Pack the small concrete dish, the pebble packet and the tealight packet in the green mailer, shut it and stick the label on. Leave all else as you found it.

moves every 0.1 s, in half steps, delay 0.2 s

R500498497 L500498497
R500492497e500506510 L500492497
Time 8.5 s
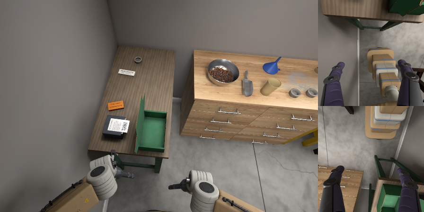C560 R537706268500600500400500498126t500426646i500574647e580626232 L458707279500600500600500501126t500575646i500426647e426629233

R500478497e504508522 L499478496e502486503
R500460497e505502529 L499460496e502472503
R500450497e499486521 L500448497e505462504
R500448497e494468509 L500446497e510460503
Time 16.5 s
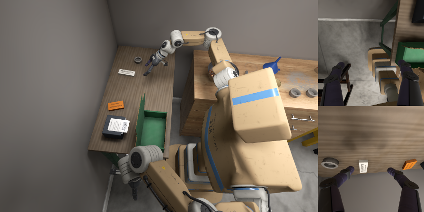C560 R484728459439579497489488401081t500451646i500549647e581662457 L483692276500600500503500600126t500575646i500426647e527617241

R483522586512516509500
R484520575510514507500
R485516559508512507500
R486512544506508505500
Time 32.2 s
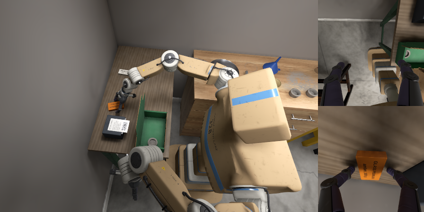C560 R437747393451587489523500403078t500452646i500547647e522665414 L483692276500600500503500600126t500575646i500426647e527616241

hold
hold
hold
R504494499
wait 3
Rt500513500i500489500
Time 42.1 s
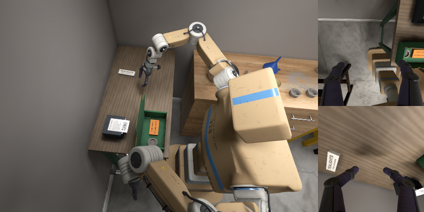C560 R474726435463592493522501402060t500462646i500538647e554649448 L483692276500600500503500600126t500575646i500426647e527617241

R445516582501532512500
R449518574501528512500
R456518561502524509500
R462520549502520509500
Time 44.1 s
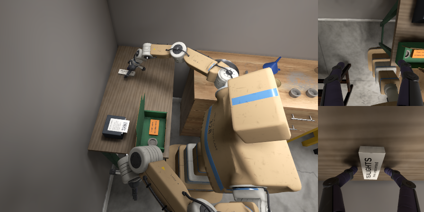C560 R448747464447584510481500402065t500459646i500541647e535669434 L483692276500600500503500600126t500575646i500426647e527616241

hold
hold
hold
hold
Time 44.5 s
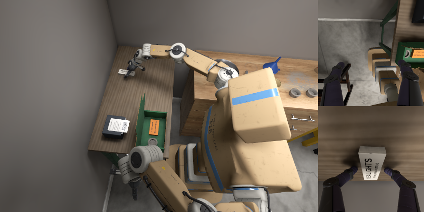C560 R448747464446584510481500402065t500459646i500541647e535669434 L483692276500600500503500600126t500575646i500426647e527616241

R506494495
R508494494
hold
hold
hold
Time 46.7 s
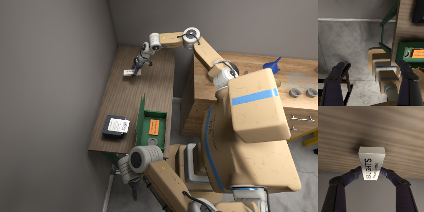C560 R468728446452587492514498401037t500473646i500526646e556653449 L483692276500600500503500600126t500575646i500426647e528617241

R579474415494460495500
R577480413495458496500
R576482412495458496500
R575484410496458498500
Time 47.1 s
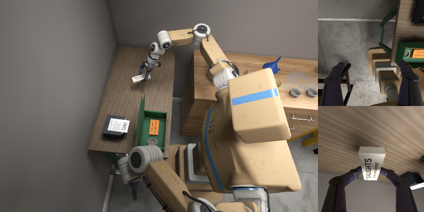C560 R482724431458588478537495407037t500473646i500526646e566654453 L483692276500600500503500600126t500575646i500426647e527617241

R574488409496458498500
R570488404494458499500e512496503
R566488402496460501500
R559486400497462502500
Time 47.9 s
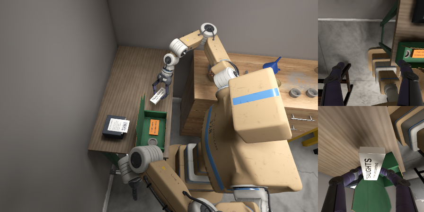C560 R509719392476587457581494442037t500473646i500526646e568652454 L483692276500600500503500600126t500575646i500426647e527617241

R490468394496468505500e419456453
R476474403496470505500e419458446
R466482415498474504500
R462496431498478504500
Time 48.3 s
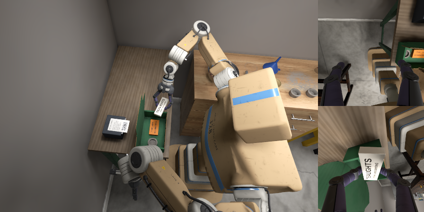C560 R509713368485586450594496465037t500473646i500526646e553644445 L483692276500600500503500600126t500575646i500426647e527617241

R467514450498482504500
R475532464496484505500
R486546478498486504500
R493542488498490504500
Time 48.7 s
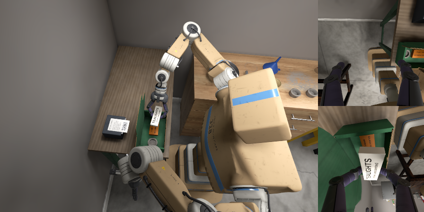C560 R502715358491585448597497478037t500473646i500526646e541643437 L483692276500600500503500600126t500575646i500426647e527617241

R499522496
R502504499
hold
hold
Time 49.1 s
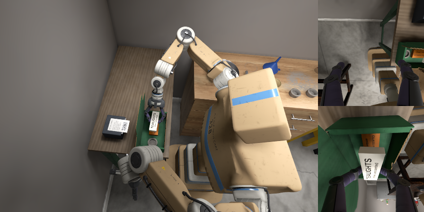C560 R501722355492584447599499484037t500473646i500526646e539647435 L483692276500600500503500600126t500575646i500426647e527617241

hold
R502498499
R500498500
R500498500
hold
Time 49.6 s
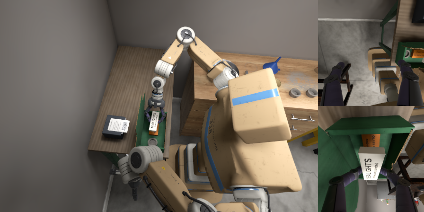C560 R500722356492584447599499483037t500473646i500526646e539647435 L483692276500600500503500600126t500575646i500426647e527617241

hold
R503516498500494500500
R503538498500490503500
R503554498500490503500
R503558498500492503500e483528488
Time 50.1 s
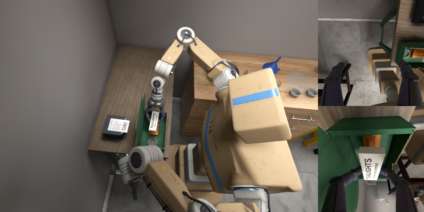C560 R500725355493584446599499486037t500473646i500526646e538649435 L483692276500600500503500600126t500575646i500426647e527617241

R502556499
R502546499
R502532499
R504520499
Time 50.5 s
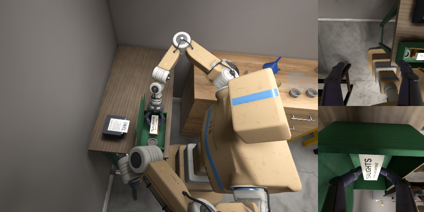C560 R500738355495584446600500491037t500473646i500526646e535655433 L483692276500600500503500600126t500575646i500426647e527617241

R503510498
hold
R502498499
hold
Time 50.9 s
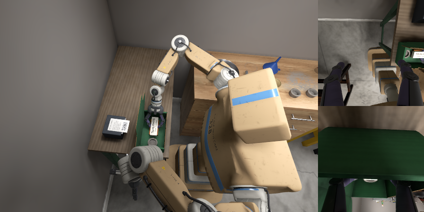C560 R501742355494584446600500490037t500473646i500526646e534657433 L483692276500600500503500600126t500575646i500426647e527617241

Rt500507498i500491498
Rt500502500i500497500
Rt500499500i500501500
Rt500497500i500503500
Rt500496500i500504500
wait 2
Rt500499500
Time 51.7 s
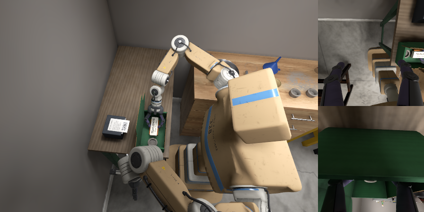C560 R501742355494584446600500490046t500468646i500531646e535657433 L483692276500600500503500600126t500575646i500426647e527617241

R503494498t500499500
R503474498i500501500
R502452499
R502428499
R503416498
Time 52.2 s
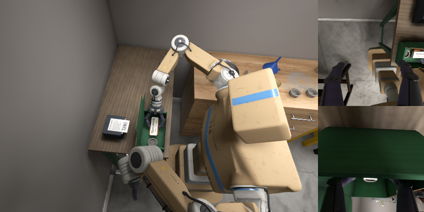C560 R501739355494584446600500490047t500468646i500531646e535654434 L483692276500600500503500600126t500575646i500426647e527617241

R502414499
R500422497e510456497
R499434498e508462494
R498448497
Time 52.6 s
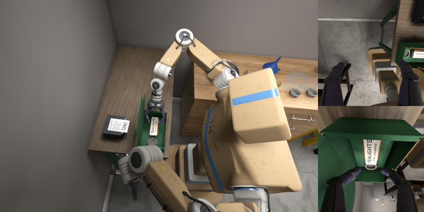C560 R501723356494584446600501490047t500468646i500532646e539646435 L483692276500600500503500600126t500575646i500426647e527617241

R499470498
hold
hold
hold
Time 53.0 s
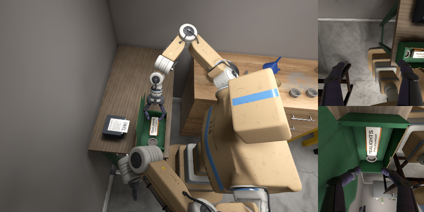C560 R500714356494584446600500490048t500468646i500532646e540642435 L483692276500600500503500600126t500575646i500426647e527617241

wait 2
R502490496e494506499 L503490498e496496505
R500476497e491506502 L503478498e496482505
R502462499e492496503 L503462498e496468505
R503450500e493486500 L503452498e498460507
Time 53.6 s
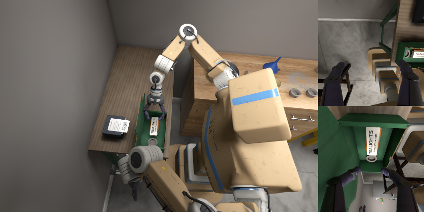C560 R500712355495584446600500491048t500468646i500532646e540643435 L483690276500600500503500600126t500575646i500426647e527615241

R503440498e494480499 L503440498e503454510
R503446498e493478498 L503448498e500458510
R503450498e492474496 L503450498e499458508
R503452498e494472495 L503452498e498458507
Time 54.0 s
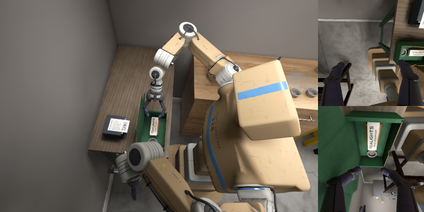C560 R500701356494584446600501490048t500468646i500532646e539639436 L483680276500600500503500600126t500575646i500426647e528605242

R503454498e494472495 L503454498e498460507
R500454497e494472495 L503454498e498460507
R500456497e494474495 L503458498e498462507
R503454498e494476495 L503456498e498462507
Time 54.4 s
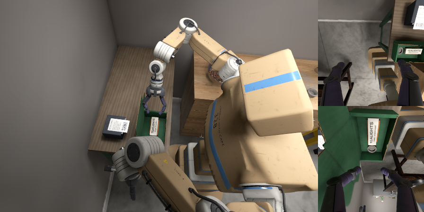C560 R500692356494584446600500490048t500468646i500532646e538633436 L483670276500600500504500600126t500575646i500426647e528596242

R503456498e494478495 L503458498e496462505
R503462498e494482495 L503462498e494464502
R503472498e492488493 L503472498e493472500
Re494502495 Le494488502
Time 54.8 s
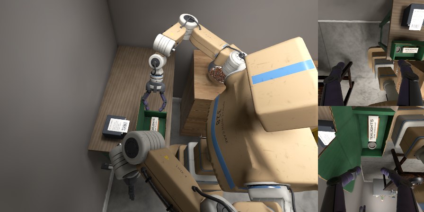C560 R500684356494584446600500490048t500468646i500532646e538628436 L483662276500600500504500600126t500575646i500426647e528588242

hold
hold
hold
R503494498
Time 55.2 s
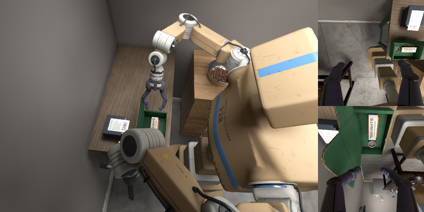C560 R500683355494584446600500490048t500468646i500532646e537628435 L483661276500600500503500600126t500575646i500426647e527586242

B499500500
B491497496
B477491491
B463486486
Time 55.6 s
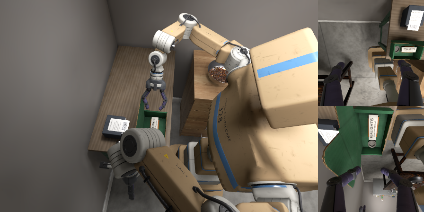C560 R500682356495584446600500490048t500468646i500532646e539628436 L483661276500600500504500600126t500575646i500426647e528586243

B456484483
B458485483
B469489488
hold
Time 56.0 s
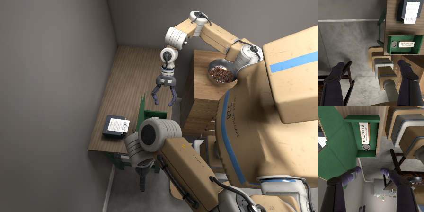C560 R518682365492584446599501486048t500468646i500532646e561628444 L498660286499600500508500600126t500575646i500426647e542585250

hold
hold
hold
hold
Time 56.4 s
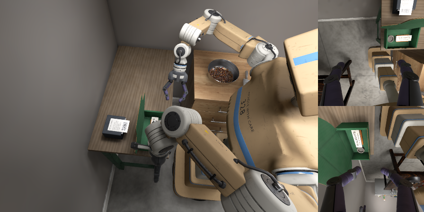C560 R523682367491584446599500485048t500468646i500532646e565628444 L502661288500600500509500600126t500575646i500426647e544586253

hold
hold
hold
hold
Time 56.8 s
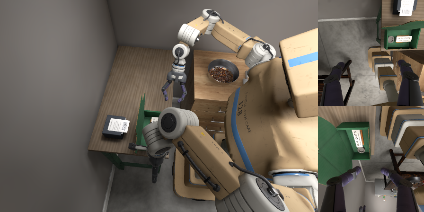C560 R524682367491584446599501485048t500468646i500532646e566628445 L503660289500600500509500600126t500575646i500426647e545586252

hold
hold
R499492498497500500500t500501500i500498500 L504500499501494502500t500488500i500512500
R490486497496500498500t500505499i500493499 L503504500503488500500
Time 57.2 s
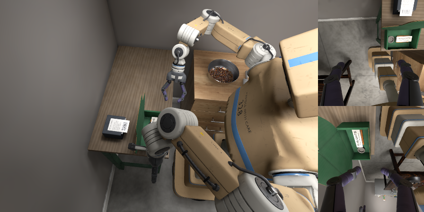C560 R524682367491584446599500485048t500468646i500532646e565628445 L502660289500600500509500600126t500575646i500426647e545586252

R485484497493500498500t500501500i500499500 L498512501506480501500t500489500i500511500e498504497
R481484495492502496500t500505499i500494499 L497518502506476501500t500493499i500510499e497504492
R478484494492502496500t500502501i500499501 L498524504507472502500t500494500i500511500e492510489
R475480494490500497500t500503500i500496500 L498528507508468501500t500495500i500511500e486520485
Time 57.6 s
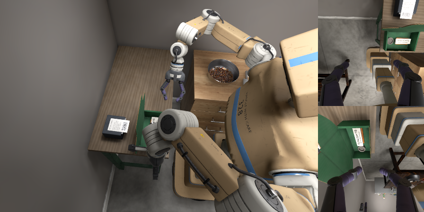C560 R521680367493582443599498485041t500470646i500528646e565628444 L502662289499600502499498600106t500562646i500439647e544586251

R471480495489500496500t500499501i500501501 L494532509510464500500t500494500i500512500e482528486
R468478494486500495500t500499500i500501500 L492532509510460500500t500493500i500512500
R467476493486500498500 L490528510510462500500t500492500i500512500
R464472492486502498500 L488526511509462498500t500492500i500512500
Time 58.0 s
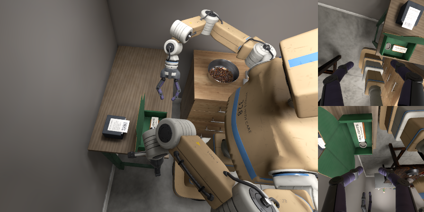C560 R514676366496577436599493485038t500472646i500527647e562627441 L500670292498600508471491595081t500553646i500455647e541591247

R463470491484500499500t500501500 L485524514509462498500t500492500i500512500
R463474491484500499500 L482522513509462498500t500492500i500511500
R461478492484500502500 L481520515509462496500t500492500i500505500
R460480493485500504500 L479518516508462494500t500489500i500505500
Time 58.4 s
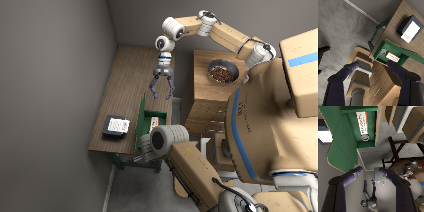C560 R507671365497570429598490486038t500472646i500527646e559626437 L497675295496599513449487585060t500544646i500467647e538597246

R461486495486498505500 L476516518508462494500t500488500
R462492496488498507500 L476514518506462495500t500497500i500506499
R462494499489498508500 L473516518505462494500t500489497i500519494
R463496501489500508500 L473516518507462492500t500496499i500505499
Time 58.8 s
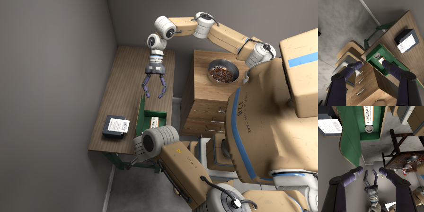C560 R498668363496562422599491488038t500473646i500527646e555626432 L491679298497598517427486567042t500531646i500473647e535602250

R464498499490500507500 L471518517506460491500t500488498i500511497
R470500497490498507500 L471522515503462490500t500502501i500489503
R473500498492498506500 L470528513502462489500
R478502497492500506500 L472530509502464489500
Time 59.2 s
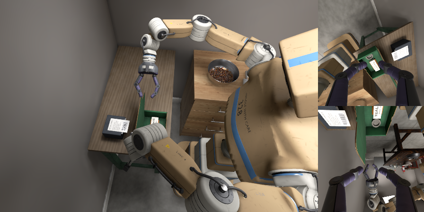C560 R489668364494556417599495490038t500473646i500527646e551625426 L484683303498598520410489543022t500523645i500484644e533609260

R485504497 L478530507501468492500t500502501
R491508494498500504500 L486528505501470492500
R496512491498500504500 L497528502501476494500e501538524
R500516487497500502500 L503524500499484496500e498522507
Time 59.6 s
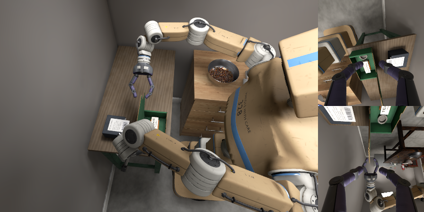C560 R483669363493551414600498491038t500473646i500527646e548625421 L478691305502598521401498516038t500528646i500473647e534619275

R503510490 L506516498
R505502494 L508504497500496500500
hold
L506498495
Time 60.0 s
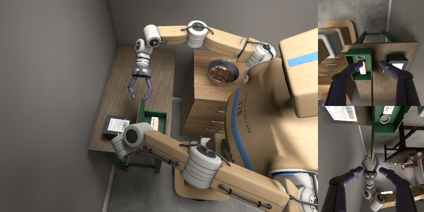C560 R482672362492550414600499491038t500473646i500527646e548627420 L477695306503598520400501509038t500528646i500473647e534621275

L506498495
hold
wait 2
R509496496
R511496494
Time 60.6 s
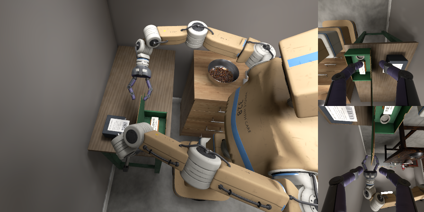C560 R482672362492550414600499491038t500473646i500527646e548627420 L477695306502598520400500509038t500528646i500473647e534621275

hold
hold
R504514489t500504500i500497500
R504528482t500505500i500495500
